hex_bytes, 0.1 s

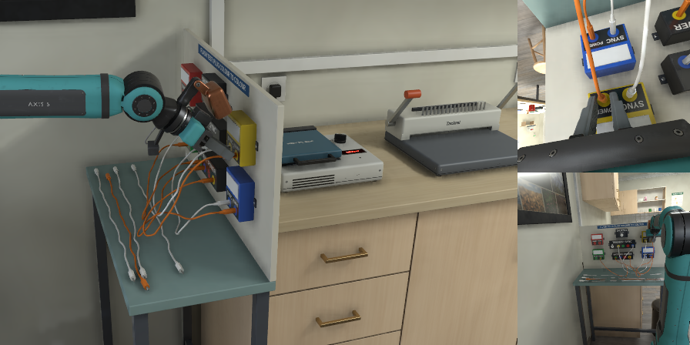R -55 540 1346, 74 62 27, -34 0 94, 21. Base. Camera 797, 1 40 92, 100 -3 0

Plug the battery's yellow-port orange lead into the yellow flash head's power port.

7FD7F47DB800800800CFF800800800
